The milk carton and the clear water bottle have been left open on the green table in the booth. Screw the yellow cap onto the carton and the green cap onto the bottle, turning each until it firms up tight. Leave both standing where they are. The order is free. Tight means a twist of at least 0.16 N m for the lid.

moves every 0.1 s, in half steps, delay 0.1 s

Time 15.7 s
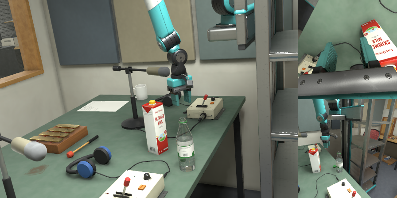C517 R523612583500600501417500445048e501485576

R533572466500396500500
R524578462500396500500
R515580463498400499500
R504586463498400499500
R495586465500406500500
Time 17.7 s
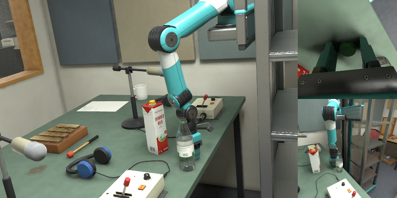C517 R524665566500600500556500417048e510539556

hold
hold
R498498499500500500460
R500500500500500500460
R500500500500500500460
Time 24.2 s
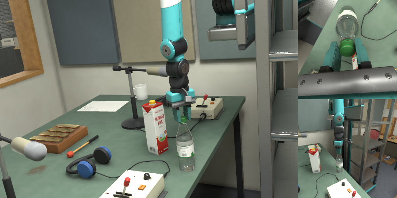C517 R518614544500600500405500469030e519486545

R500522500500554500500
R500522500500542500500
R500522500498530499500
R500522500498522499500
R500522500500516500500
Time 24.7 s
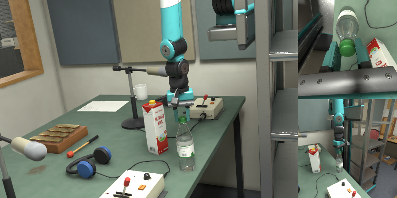C517 R518614544500600500400500508030e519486545

R500522500500510500500
R500522500500508500500
R499522502500506500500
R499522502500506500500
R499522502500506500500
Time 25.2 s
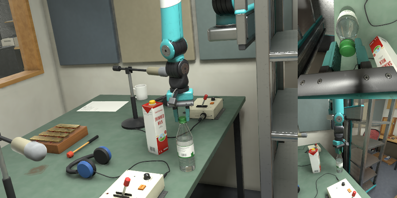C517 R518614544500600500401500516030e519486545

R499522502500506500500
R499522502500506500500
R499522502500508500500
hold
R500500500500498500500
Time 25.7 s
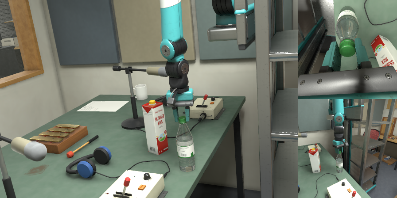C517 R518614544500600500402500520030e519486545

hold
hold
hold
hold
R500500500500500500540
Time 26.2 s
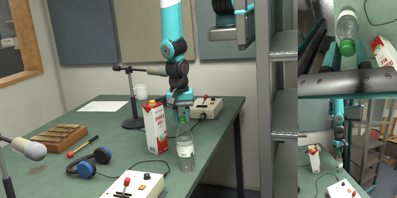C517 R518614544500600500402500518030e519486545

R500500500500500500540
R500500500500500500540
R500502500500500500529
hold
hold
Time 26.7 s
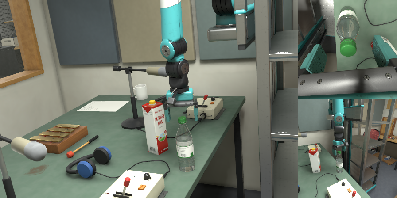C517 R518614544500600500402500518093e519486545

R500498500
R500484500
R500466500501500498500
R500446500
R500430500
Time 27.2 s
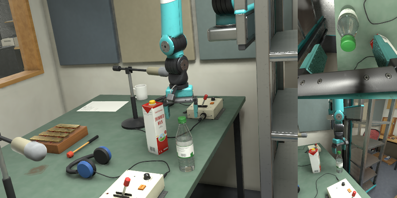C517 R518609544500600500402500518093e520482546

R500426500
R500432500
R500446500
R500460500
R500480500
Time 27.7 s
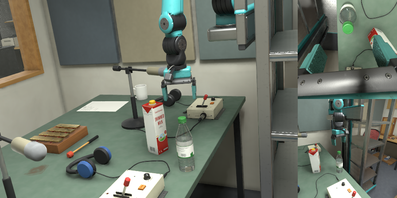C517 R518592544500600500402500518093e526465552

hold
R500500500
hold
hold
hold
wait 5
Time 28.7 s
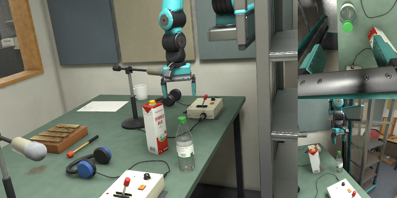C517 R518590544500600500402500518093e527463553

hold
hold
hold
hold
hold
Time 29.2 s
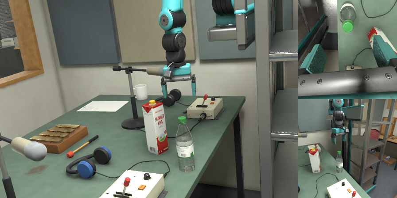C517 R518590544500600500402500518093e527463553

hold
hold
hold
hold
hold
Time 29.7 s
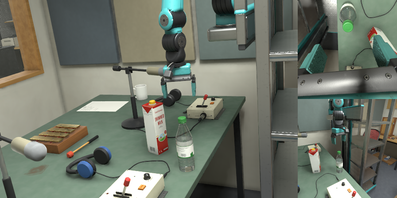C517 R518590544500600500402500518093e527463553

done
